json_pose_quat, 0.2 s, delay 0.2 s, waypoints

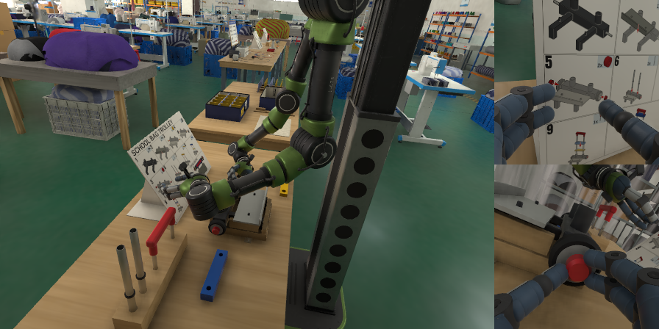R 309 -6 58, 7 100 5, 86 -9 50, 13, tips 0 -16 144, 12 15 146, -12 14 146. L 486 217 154, 83 -43 -37, -39 -91 16, 40, tips 0 29 145, 12 -28 146, -12 -28 147. Base. Camera 137 957 685, 12 -87 -49, -98 -18 7
{"right": {"position": [0.309, -0.006, 0.058], "rotation": [0.341, -0.366, -0.584, -0.640], "gripper": 0.013, "thumb": [0.000, -0.016, 0.144], "index": [0.012, 0.015, 0.146], "middle": [-0.012, 0.014, 0.146]}, "left": {"position": [0.486, 0.217, 0.154], "rotation": [0.179, 0.817, -0.125, 0.534], "gripper": 0.040, "thumb": [0.000, 0.029, 0.145], "index": [0.012, -0.028, 0.146], "middle": [-0.012, -0.028, 0.147]}, "base": [0.000, 0.000, 0.000]}

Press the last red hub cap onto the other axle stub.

{"right": {"position": [0.309, -0.003, 0.058], "rotation": [0.340, -0.366, -0.585, -0.639], "gripper": 0.000, "thumb": [0.000, 0.007, 0.134], "index": [0.012, -0.006, 0.138], "middle": [-0.012, -0.007, 0.136]}, "left": {"rotation": [0.181, 0.817, -0.123, 0.534], "gripper": 0.039, "middle": [-0.012, -0.028, 0.146]}}
